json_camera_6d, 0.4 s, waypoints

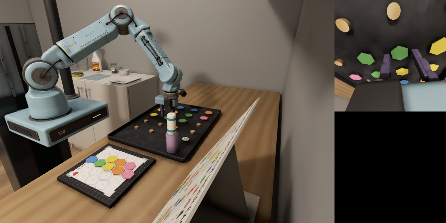R 20 18 922, 2 92 39, -88 -17 45, 43. Base. Camera 1184, -2 -92 -39
{"arm": {"position": [0.020, 0.018, 0.922], "rotation": [-0.479, 0.356, -0.803, -0.878, -0.169, 0.448], "gripper": 0.043}, "base": [0.000, 0.000, 0.000]}

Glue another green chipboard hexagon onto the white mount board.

{"arm": {"position": [0.018, 0.021, 0.925], "rotation": [-0.479, 0.356, -0.803, -0.878, -0.169, 0.448], "gripper": 0.043}, "base": [0.000, 0.000, 0.000]}
